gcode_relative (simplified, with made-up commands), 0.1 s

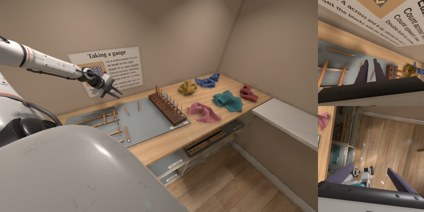R 275 -280 331, 15 4 -99, -29 -95 -8, 128. L 392 670 115, 57 13 -81, 82 5 57, 21. Base. Head 42 41. Camera 132 56 544, 56 51 -66, 67 -74 0

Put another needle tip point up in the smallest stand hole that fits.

T2 G91 G1 X-9.0 Y5.1 Z-2.4 A-2.3 B0.8 C3.1 S20.7
